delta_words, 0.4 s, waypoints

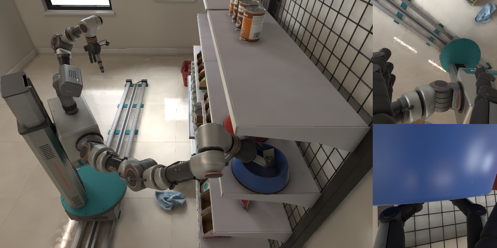R 262 575 494, 82 53 22, -26 0 96, 17, tips 0 -19 145, 23 103 129, 0 16 146, -23 103 129. L -537 684 1302, 0 100 0, 53 0 -85, 126, tips 0 76 145, 23 -74 147, 0 -74 147, -23 -74 147. Base. Camera 1633, 0 67 74, 100 -1 0

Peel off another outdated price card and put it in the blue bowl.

R left 20 up 26 near 6 tipright 2 open 12t500494500i500500500m500506500r500500500 L right 0 B500500500
